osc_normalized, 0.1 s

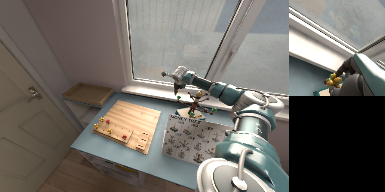R 516 -558 1164, -2 -2 -100, 51 -86 1, 11, tips 15 30 124, 15 66 125, 7 45 64, -11 42 57, -22 42 52. Base. Head -30 40. Camera 126 -50 1617, 66 -38 -64, -50 -87 0

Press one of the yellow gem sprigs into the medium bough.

[-0.019, -0.137, 0.035, 0.004, 0.003, -0.011, 1.00, 0.000, 0.000, 0.000, 0.000, 0.000, 0.000, 0.000, 0.000, 0.000, 0.000, 0.000, 0.000, 0.000, 0.000, 0.000, 0.000, 0.000, 0.000, 0.000, 0.000]
